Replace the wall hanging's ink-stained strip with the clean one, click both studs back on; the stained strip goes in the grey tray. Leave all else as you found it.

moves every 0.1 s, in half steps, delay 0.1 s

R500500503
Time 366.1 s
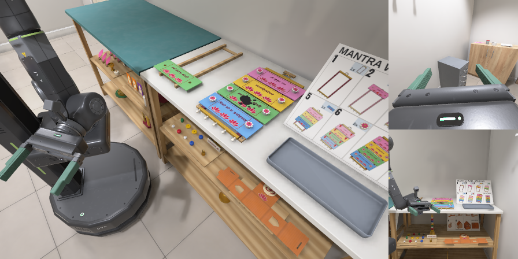C549 R419600295477507403403490523110e403513373

B502496505
R500498500 B506487516
B511475532
B517463547
B522454559
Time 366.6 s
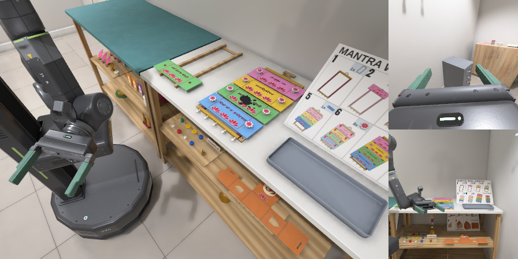C549 R430600293483507402402490516110e407513371

B526448566
B528445570
B528445570
B525449566
B522456558
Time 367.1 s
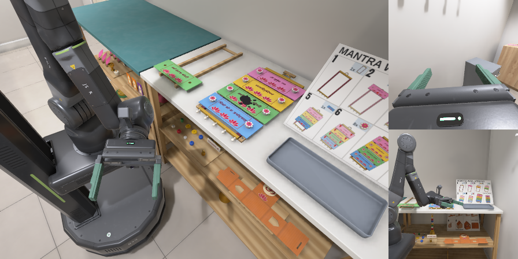C549 R475600289508507401401490492110e433513359

B517465546
B511476531
B505489515
hold
hold
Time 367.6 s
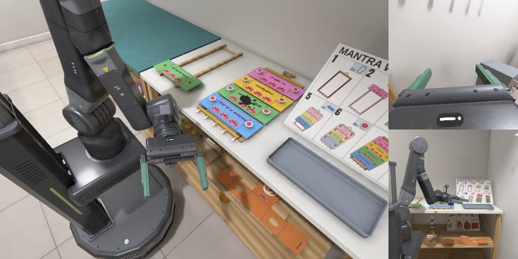C549 R497600292520507402403490480110e450513356

hold
hold
hold
hold
R512498506503500500500
R525498511505498504460
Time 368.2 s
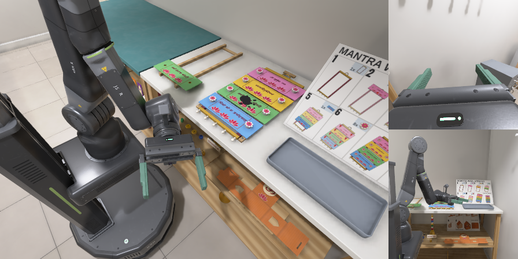C549 R497600292520507402403490480110e449513356

R545498522509496506460
R563498533515492507460
R584498548519488509460
R598502560523486511461
R607506576527482513500
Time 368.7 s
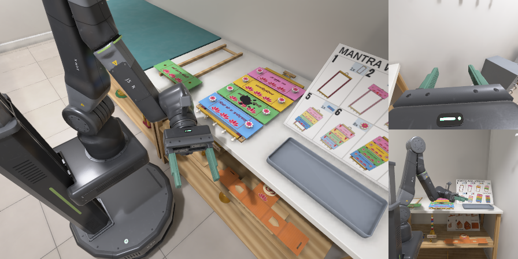C549 R508600297523516404404488475074e449512362

R606508589529478513500
R599512599528474512500
R592514606527472510500
R585516611525470511500
R580518617525468511500
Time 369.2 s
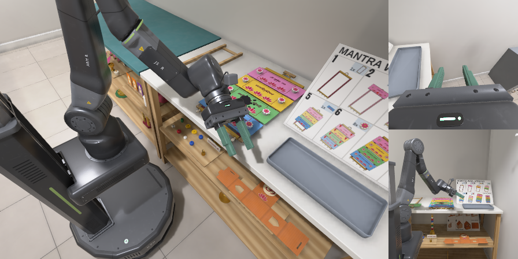C549 R538603322538544419413486452046e452513370

R571520622523468511500
R564522626521468509500
R558522628521468509500
R551522628520468510500
R544524626519468509500
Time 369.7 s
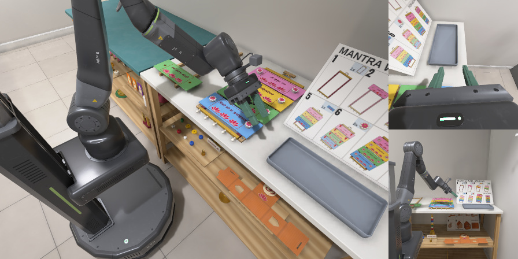C549 R556608352552561441430491429046e456515378

R538522621517470507500
R528520603514474505500
R520514582511478505500
R511510556508486504500
R505506534506492501500
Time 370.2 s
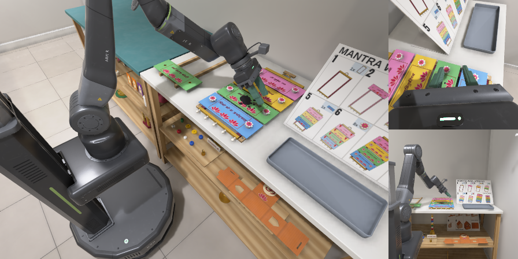C549 R567614385560573467453498412046e461517385

R502502516503496500500
R499500506
R498500501500498500500
hold
R499498498
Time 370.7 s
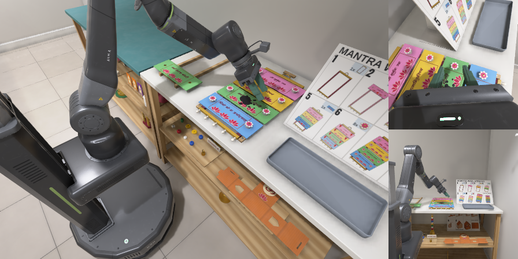C549 R568615390560574471457500410046e462518387

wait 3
R497498500
hold
R496498501
hold
R497498500
hold
R500502497501500502500
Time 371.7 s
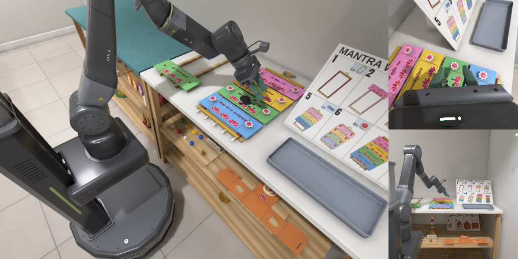C549 R568615390561574471457500410046e462518387

R502508496504500505500
R506522495504500509500
R510534493508500514500
R513544491508502519500
R515548489510502520500
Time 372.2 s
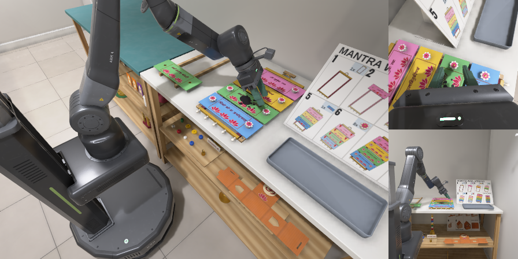C549 R570620388554580475457500410046e465519387

R513548491508500519500
R510542493508500514500
R505534496504500509500
R500524497
R499514498501500502500
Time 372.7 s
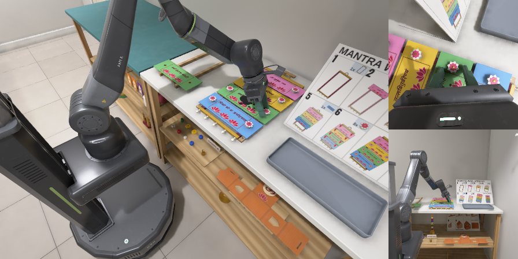C549 R573632387543588479456500410046e475525388

R497508500
hold
R497508500500500500460
R497508500500500500460
R497508500501500502460
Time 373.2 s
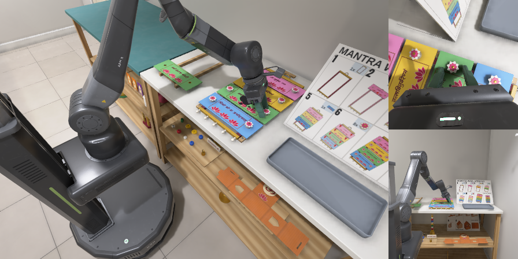C549 R573633387543588479457500410046e476525388

hold
R499508498500500500462
hold
R499508498496502495500
R499508498492502486500
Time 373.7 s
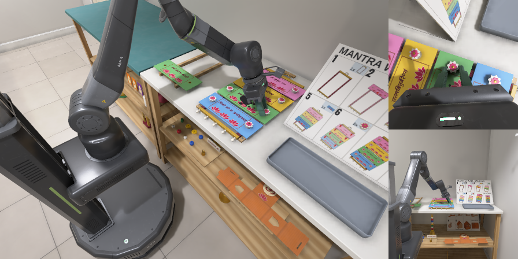C549 R573633387543588480457500410029e476525388

R499506498489500478500
R496506498488500474500
R496506501490500480500
R496508501496500491500
hold
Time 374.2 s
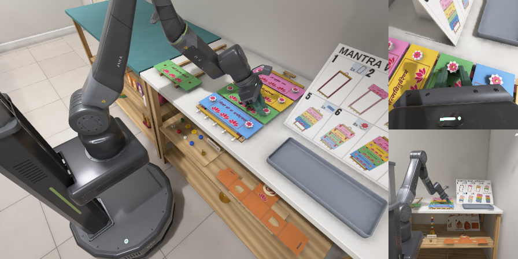C549 R573632387559575471456500410029e475525388

hold
hold
R496502501
R496492501
R498478504
R501464509498498501500
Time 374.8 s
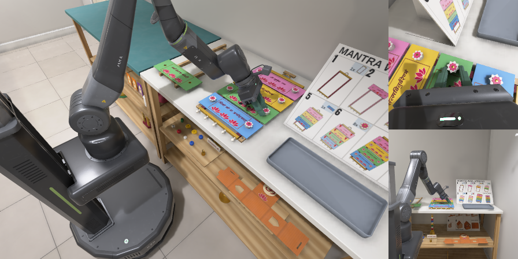C549 R573632387559576471456500410029e475525388

R509464530499494506500
R515474555501492509500
R525488583504488512500
R532498598506484515500
R528510593506484515500
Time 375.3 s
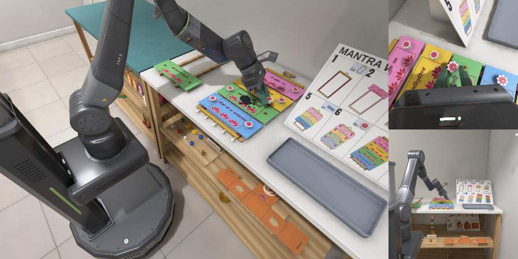C549 R576625395556579474460499408029e473525393

R522518575507486513500
R514524547506492508500
R505526521505496504500
R500520507
R498510501500500500518
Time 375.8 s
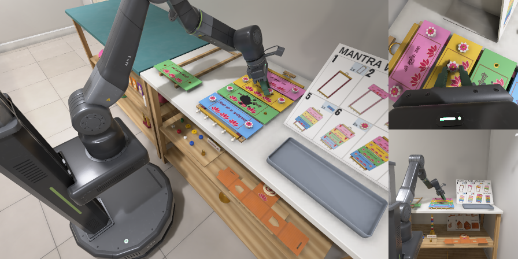C549 R582631415549586485471500404029e480531400

hold
hold
hold
hold
hold
R499490498
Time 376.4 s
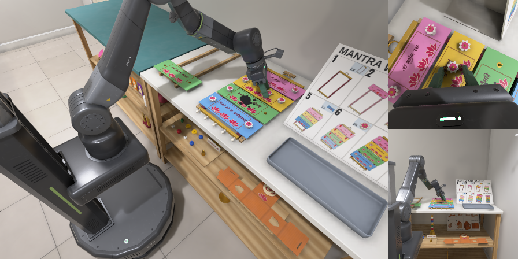C549 R582632415549586485471500404047e480532401

R494478499
R482468503499498498500
R465464506500498497500
R437470509499496496500
R411480513498494494500
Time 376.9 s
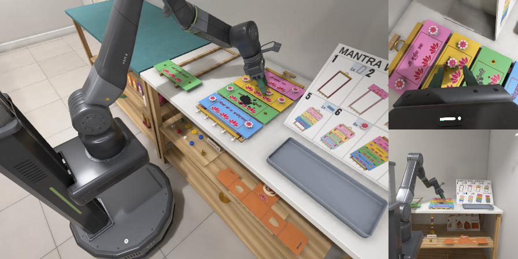C549 R579627415550585485472500404047e476528399

R391490517499494491500
R385494519497494490500
R387496518499492491500
R399496517498494494500
R424498511499496496500
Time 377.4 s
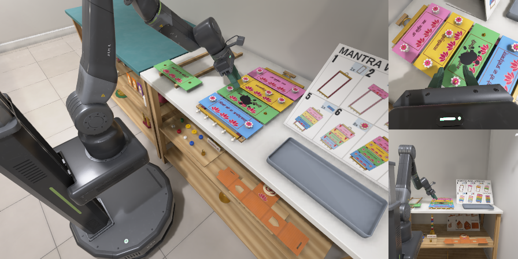C549 R552624420558581487478500402047e456518395

R453498507499496496500
R477500502
R490500500
hold
hold
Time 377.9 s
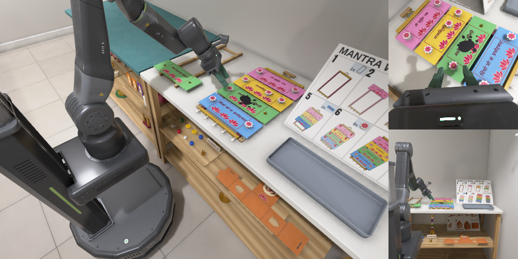C549 R540623422561579488481500402047e449515393

R502508499502500506500
R506518498502500513500
R512530496504500519500
R512538496504500522500
R508536497503500518500
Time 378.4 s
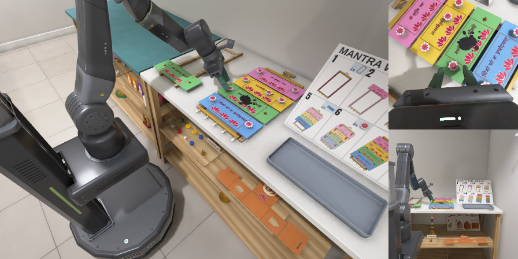C549 R542628421552585490480500402047e452516395

R503528498503500510500
R502516499
R499510498
R499510498500500500460
R499510498500500500460
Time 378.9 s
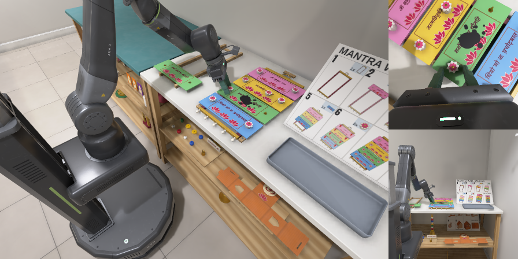C549 R543633421546588491481500402047e457518397

R499510498500500500460
R500510500501500502462
hold
hold
R502510499498502494500
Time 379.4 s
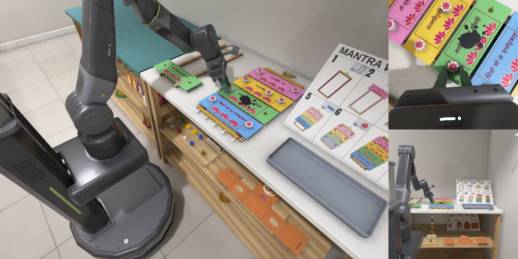C549 R543633421546588491481500402028e457518397

R500508497495502484500
R499506498495500476500
R499506498493500470500
R497508500495500476500
hold
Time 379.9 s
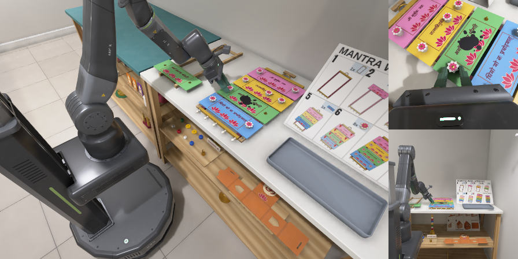C549 R543632421563577487480500402028e457518397

hold
hold
R497502500
R497492500
R500476500
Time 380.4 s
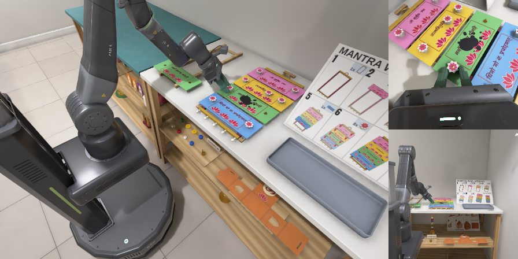C549 R543632421564575487480500402028e457518397

R508464501
R532468504499502506500
R559476509497502510500
R587488514499502513500
R601498516502502516500
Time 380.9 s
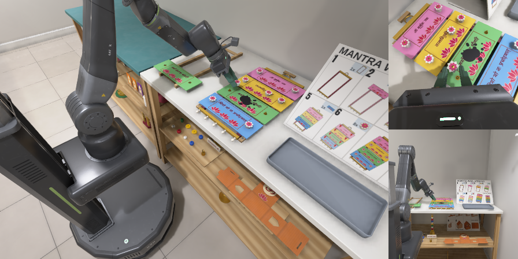C549 R552625423560579486479498402028e457518397

R595510515505500516500
R577518514507498513500
R547522508505498506500
R522524504502500503500
R506520501
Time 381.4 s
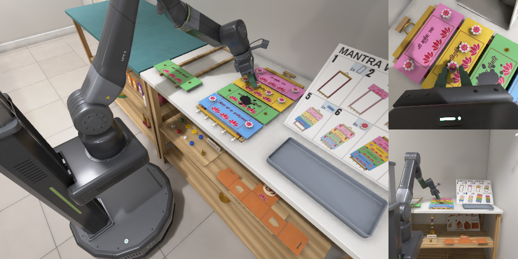C549 R572630426550586489479499402028e472527403

R500512500502500499518
R497504500
hold
hold
hold
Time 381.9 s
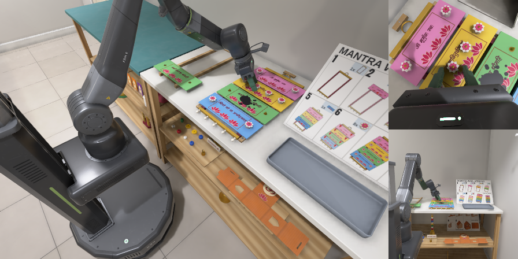C549 R572632426550586489479500402046e474529404

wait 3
R499488498
R497476500498498501500
R493458500496496501500
R483444500488492501540
R464434499472484503540
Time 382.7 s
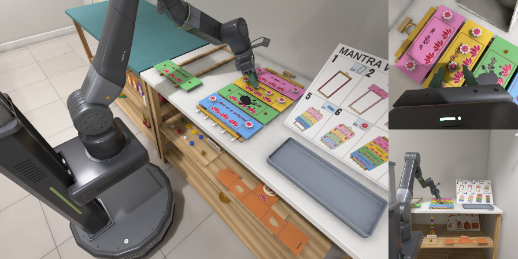C549 R572628426550586489481499402046e472527403

R446436500455474506540
R431448500441468508540
R424460498433464509540
R423478496428464513524
R426492497426466514500
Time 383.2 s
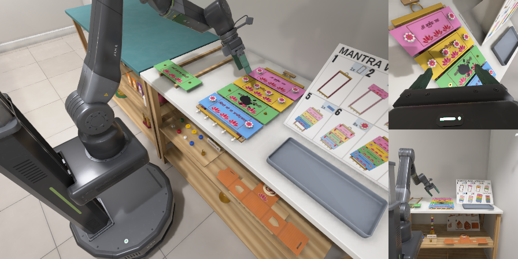C549 R555613426552577462509452413110e460522404

R433508499429472514500
R442514498436476514500
R459514498452482512500
R476508498471490508500
R486506498485496503500
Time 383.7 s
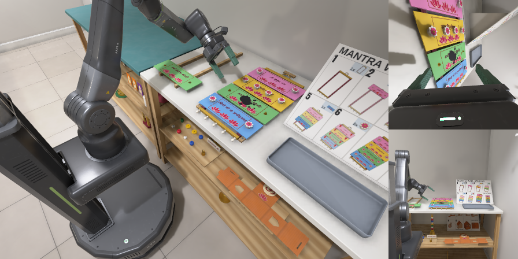C549 R541615426555555438533417455110e457525413

R493502497493498500500
R497500500
hold
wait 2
R504512492
R509524486
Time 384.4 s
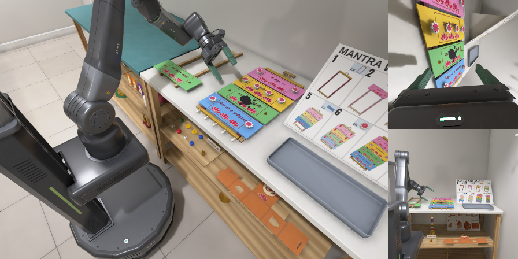C549 R540615426555553436534415460110e458526415

R511532485
R509530486
R508524487501500502500
R508516487
R508508487500500500500
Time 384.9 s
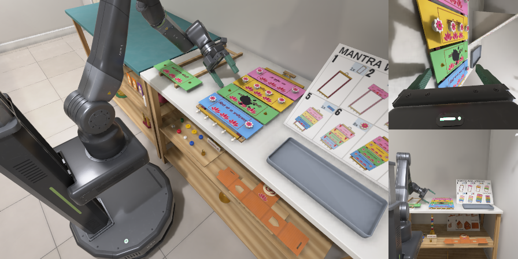C549 R543623423555553436534415460110e462528417

R511502487
R507492490
R504484492
R502478496
R502478496
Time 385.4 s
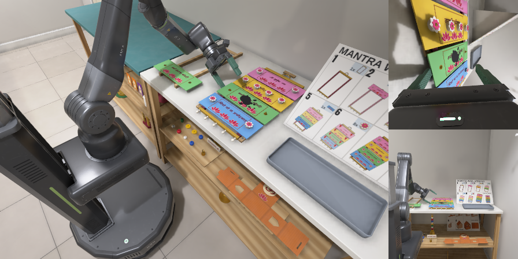C549 R545622420555553436535415460110e463528415

R500482497
R495488496
R490494493
R485500486
R487506489
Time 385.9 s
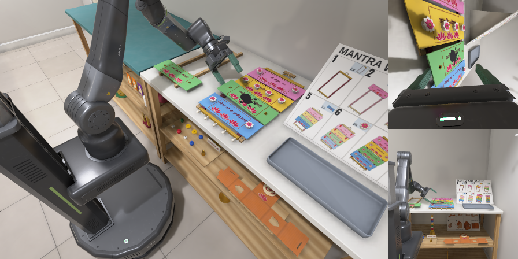C549 R544619419555553436534415460110e461526413

R492512499
R490508510
R486500515
R485486516
R485476513
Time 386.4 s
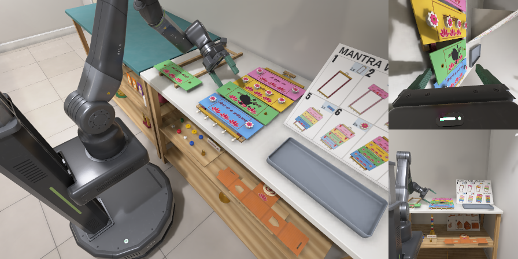C549 R541620420555553436534415460110e460526414

R489480508
R495490504
hold
R499498498
hold
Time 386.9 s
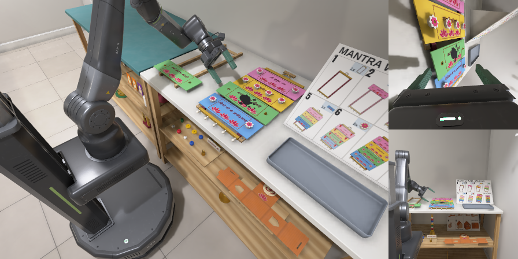C549 R539617422555553436534415460110e458525414

hold
R501496494508508494500
R507492490518518487500
R513488483531532478500
R518486477544542468500
R523490471551550461500
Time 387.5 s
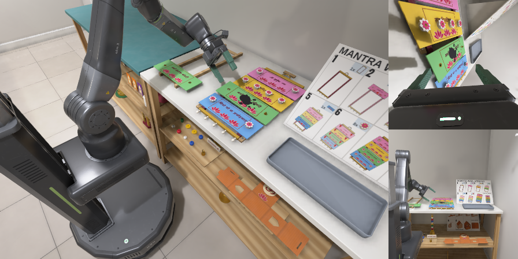C549 R541616420552556436521419446110e458524412

R529496464554554458500
R536510461554556458500
R542522455557556459500
R546534452555556460500
R545536450552552460500
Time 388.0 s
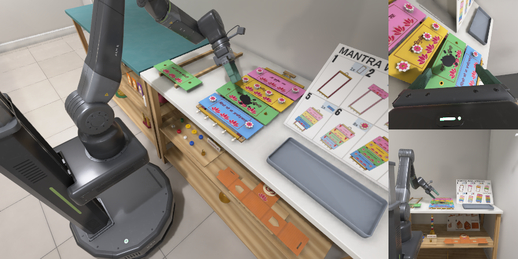C549 R550617411545569443461458418110e462523405

R539542459543542467500
R529542469531532475500
R518540480518518487500
R509534489508506494500
R502522496
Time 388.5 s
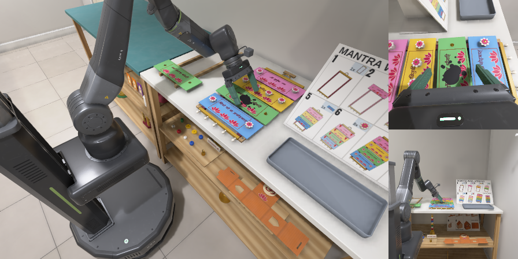C549 R559628401545576452428499431110e470525401

R499510498500500500460
R499502498500500500460
R499500498500500500460
hold
hold
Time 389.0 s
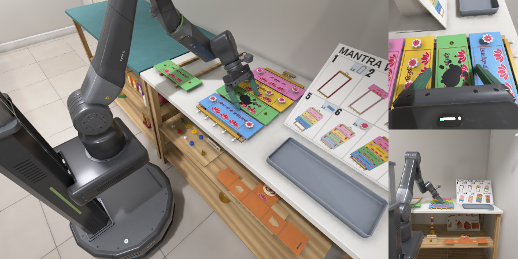C549 R560632401545576453427501431110e471526401

R497498500500500500460
R497498500500500500490
R499492498500500500490
R499486498500500500490
R499476498
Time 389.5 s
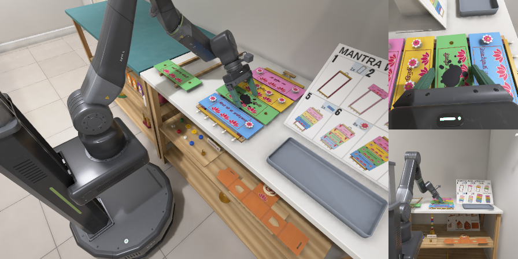C549 R560631401545576453427500431092e471526401

R499468498
R500468500
R499474498
hold
R497494500
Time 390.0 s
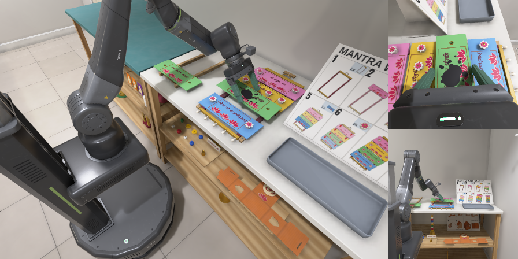C549 R560624400545576453427501431092e468524399

hold
hold
R494494495499500498500
R489490488498502497500
R484492472495504496500
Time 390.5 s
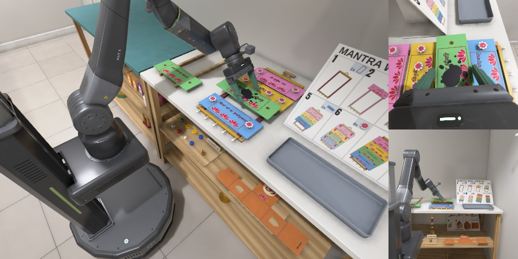C549 R559624400546575452427501431092e467523399

R483498453494506495500
R502502432494506495500
R526504417495506496500
R551504411
R568500409
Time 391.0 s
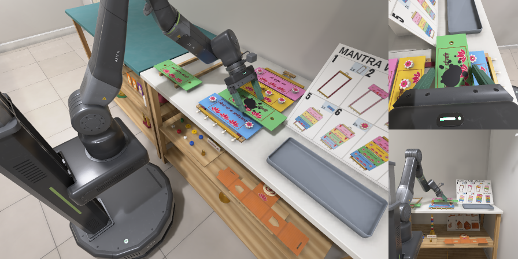C549 R561624384545571447424500435092e468523394

R575498409
R575498409
R575498409
R575498409
R573498410
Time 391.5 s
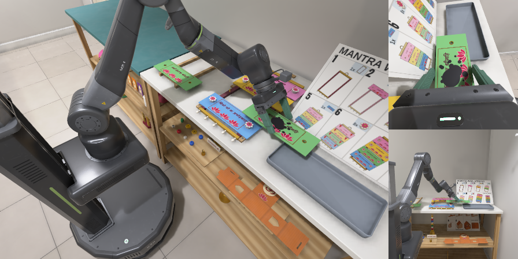C549 R581624359545571447424500435092e481528384

R573498410
R576496410
R576496410
R571496417
R564496424
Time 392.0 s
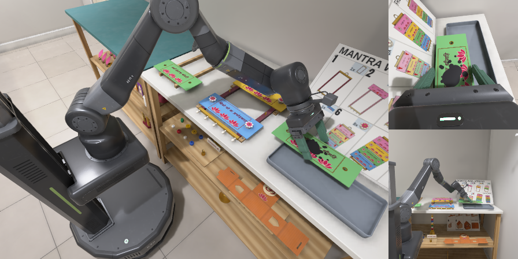C549 R602624335545572447424500435092e494537374

R546496444
R529498464
R514496485
R505498494
hold
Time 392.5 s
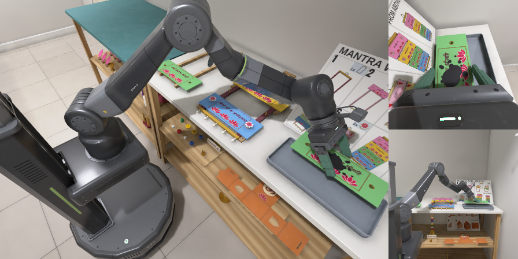C549 R611624324545571446424500435092e502545368

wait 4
R497496502
hold
hold
hold
R487498492
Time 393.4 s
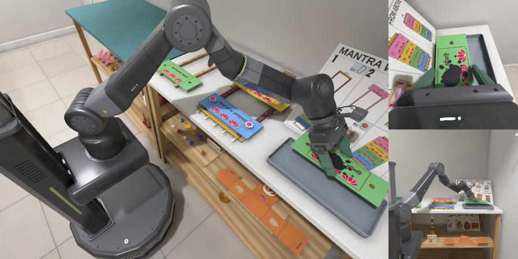C549 R611624324546571446424500435092e502545368

R475500483
R464504474
R458514469
R464524474
R475532483
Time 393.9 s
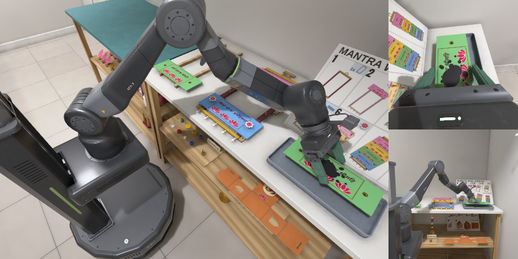C549 R605626319546571446424500435092e498541365

R488534494
R493532497
R496522501
R498510501499500498510
R498502501500500497506
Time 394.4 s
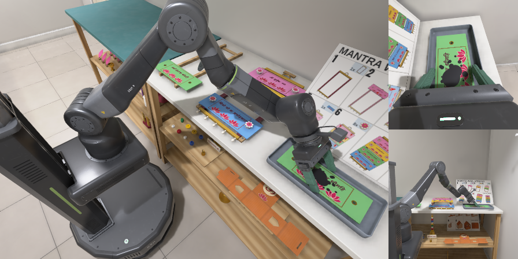C549 R602634317546571446424500435092e500543363

hold
R497496500500500500500
hold
hold
R497498500
